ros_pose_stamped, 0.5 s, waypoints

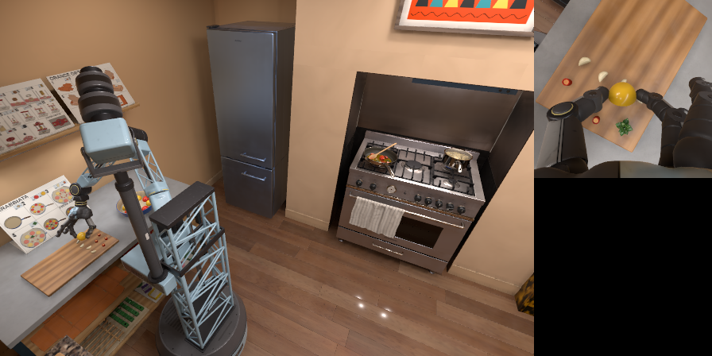R 638 194 88, -17 44 -88, 85 52 9, 44, tips 0 -36 176, 30 111 167, 0 32 178, -30 111 168. Base. Camera -882 619 1288, 41 -71 -57, -86 -50 0
pose: {position: {x: 0.6385, y: 0.1942, z: 0.0884}, orientation: {x: -0.467, y: -0.850, z: -0.157, w: 0.187}}
gripper: {position: 0.0439}
thumb: {thumb_x: 0.0000, thumb_y: -0.0357, thumb_z: 0.1758}
index: {index_x: 0.0303, index_y: 0.1114, index_z: 0.1669}
middle: {middle_x: 0.0000, middle_y: 0.0315, middle_z: 0.1780}
ring: {ring_x: -0.0303, ring_y: 0.1107, ring_z: 0.1683}
base: {forward: 0.0000, left: 0.0000, turn_left: 0.000}

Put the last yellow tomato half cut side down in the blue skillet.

pose: {position: {x: 0.6178, y: 0.0109, z: 0.1071}, orientation: {x: -0.445, y: -0.860, z: -0.172, w: 0.183}}
gripper: {position: 0.0295}
thumb: {thumb_x: 0.0000, thumb_y: -0.0330, thumb_z: 0.1754}
index: {index_x: 0.0303, index_y: 0.1111, index_z: 0.1671}
middle: {middle_x: 0.0000, middle_y: 0.0265, middle_z: 0.1770}
ring: {ring_x: -0.0303, ring_y: 0.1164, ring_z: 0.1636}
